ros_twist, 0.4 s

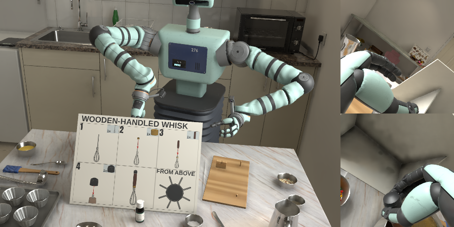R 547 -49 948, 0 0 -100, 100 3 -1, 19, tips 13 22 104, 18 53 105, 3 54 104. L 498 249 993, 71 -71 -5, -71 -71 -5, 50, tips 13 -8 104, 18 -71 105, 4 -71 105. Base. Camera 1654 442 1582, -86 -28 -42, -33 94 5

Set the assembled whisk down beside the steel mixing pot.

right_twist: {linear: {x: 0.000, y: 0.000, z: 0.000}, angular: {x: 0.00, y: 0.00, z: 0.00}}
right_gripper: {position: 0.022}
right_thumb: {thumb_x: 0.003, thumb_y: -0.034, thumb_z: 0.008}
right_index: {index_x: 0.001, index_y: 0.017, index_z: 0.004}
right_middle: {middle_x: 0.000, middle_y: 0.015, middle_z: 0.002}
left_twist: {linear: {x: 0.000, y: 0.000, z: 0.000}, angular: {x: 0.00, y: 0.00, z: 0.00}}
left_gripper: {position: 0.050}
left_thumb: {thumb_x: 0.000, thumb_y: 0.000, thumb_z: 0.000}
left_index: {index_x: 0.000, index_y: 0.000, index_z: 0.000}
left_middle: {middle_x: 0.000, middle_y: 0.000, middle_z: 0.000}
cmd_vel: {linear: {x: 0.000, y: 0.000}, angular: {z: 0.000}}
